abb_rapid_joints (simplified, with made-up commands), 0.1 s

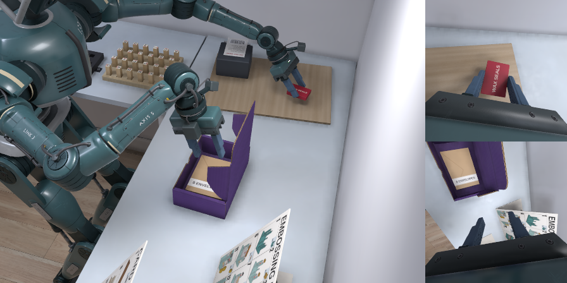R joints 91 32 -64 84 73 -105 -42, 570 -181 296, 31 0 -95, 95 -3 31, 52. L joints 81 43 -96 46 101 -38 -13, 707 401 72, 61 -12 -78, -21 -98 -1, 49. Torso joints 372. Base. Camera 812 -980 1170, -20 68 -71, 95 30 2
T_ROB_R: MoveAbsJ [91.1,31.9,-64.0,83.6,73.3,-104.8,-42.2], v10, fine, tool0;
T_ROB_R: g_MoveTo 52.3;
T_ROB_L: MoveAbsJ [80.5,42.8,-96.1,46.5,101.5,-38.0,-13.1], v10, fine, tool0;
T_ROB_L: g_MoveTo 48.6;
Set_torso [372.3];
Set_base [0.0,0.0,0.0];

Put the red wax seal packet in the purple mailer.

T_ROB_L: MoveAbsJ [87.1,49.5,-102.2,64.4,91.5,-38.0,4.4], v800, fine, tool0;
T_ROB_L: g_MoveTo 43.0;
Set_base [0.0,-0.2,0.0];
